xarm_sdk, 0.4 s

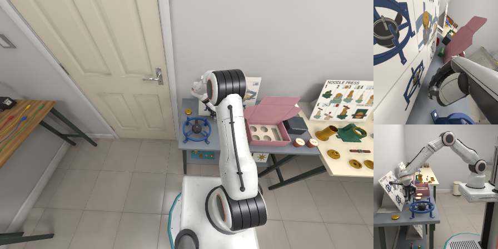R 662 -27 49, -1 -5 -100, -9 -99 5, 14, tips 23 46 177, 34 78 178, 9 85 178, -14 61 80, -31 59 72. Base. Camera 16 160 829, 58 3 -81, 5 -100 0
arm.set_servo_cartesian([661.6, -27.2, 49.0, 177.0, 0.4, -5.0])
arm.set_gripper_position(88)
arm.move_thumb(23.1, 45.9, 176.6)
arm.move_index(34.2, 77.7, 177.7)
arm.move_middle(8.6, 85.0, 178.4)
arm.move_ring(-14.0, 61.0, 79.5)
arm.move_little(-31.1, 59.2, 72.1)
base.move(0.0, 0.0, 0.0)

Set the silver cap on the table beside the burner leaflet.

arm.set_servo_cartesian([662.4, -28.2, 24.2, 176.9, 0.0, -4.9])
arm.set_gripper_position(1)
arm.move_thumb(23.1, 52.9, 174.6)
arm.move_index(33.2, 74.7, 176.7)
arm.move_middle(8.6, 81.0, 176.4)
arm.move_ring(-14.4, 60.7, 79.7)
arm.move_little(-30.4, 58.9, 72.8)
base.move(0.0, 0.1, 0.0)
